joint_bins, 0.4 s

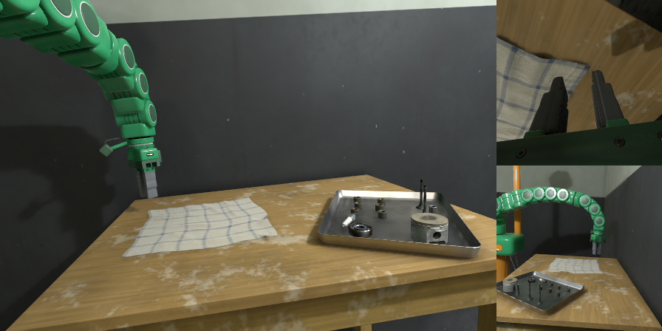R joints -68 24 -8 7 3 27 45, 215 796 804, 2 -3 -100, -60 80 -3, 30. Camera 415 1 985, 10 98 -16, 99 -12 -8

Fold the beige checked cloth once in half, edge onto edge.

128 130 127 128 127 127 130 81
